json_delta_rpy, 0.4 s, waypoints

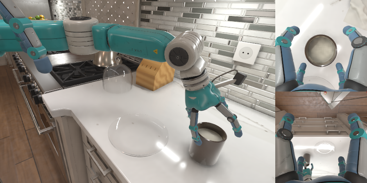R 353 38 1226, 0 0 -100, 0 100 0, 126, tips 0 -73 123, 72 0 123, 0 72 123, -72 0 123. L 728 215 1028, 50 -4 -87, 55 -76 35, 112, tips 0 63 124, 62 0 124, 0 -62 124, -62 0 124. Camera 545 -127 1287, -5 88 -46, 100 8 5

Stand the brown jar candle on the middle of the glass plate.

{"right": {"position": {"x": -0.5, "y": 0.2, "z": 0.1}}, "left": {"position": {"x": 2.8, "y": -0.3, "z": -46.9}, "rotation": {"roll": 0.0, "pitch": 0.1, "yaw": 0.0}, "grip": 0.78, "thumb": {"thumb_x": 0.0, "thumb_y": -9.4, "thumb_z": -1.1}, "index": {"index_x": -10.6, "index_y": 0.0, "index_z": -0.9}, "middle": {"middle_x": 0.0, "middle_y": 10.1, "middle_z": -0.8}, "ring": {"ring_x": 10.1, "ring_y": 0.0, "ring_z": -0.9}}}
